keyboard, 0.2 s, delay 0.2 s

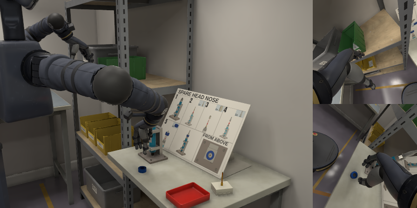R -59 435 1019, 0 100 0, -46 0 89, 42, tips 15 18 125, 24 75 126, 7 75 125, -10 40 66, -22 40 59. L -361 144 1372, 0 100 0, -71 0 -71, 96, tips 15 12 123, 21 -106 124, 4 -106 125, -13 -107 122, -28 -104 102. Base. Camera 532, 0 25 97, 100 1 0

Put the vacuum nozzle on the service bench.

R> r34 w1 e8
